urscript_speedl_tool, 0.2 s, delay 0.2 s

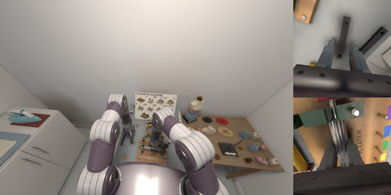R 61 873 292, 0 100 1, -10 1 -99, 26. L -146 867 406, 0 100 0, -97 0 -25, 36. Base. Camera 920, 0 69 72, 100 0 0

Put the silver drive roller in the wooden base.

speedl(in_tool([0.000, 0.000, 0.000, 0.00, 0.00, 0.00]), a=5) # right
rq_move(144) # right
speedl(in_tool([0.000, 0.000, 0.000, 0.00, 0.00, 0.00]), a=5) # left
rq_move(156) # left
set_base([0.000, 0.000, 0.00])
